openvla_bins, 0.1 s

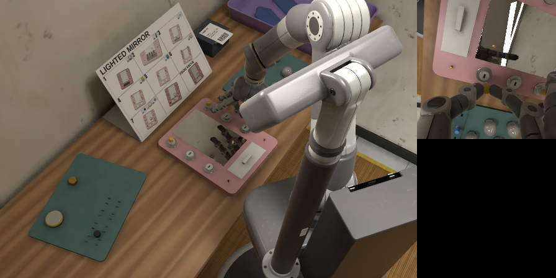R 128 -82 1486, -6 55 83, -91 -37 19, 6, tips 0 -16 175, 30 106 171, 0 14 177, -30 105 173. Base. Camera 1270, 0 -58 -81

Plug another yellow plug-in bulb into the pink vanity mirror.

127 133 136 128 127 129 0 128 128 128 128 128 128 128 128 128 128 128 128 128 128 128
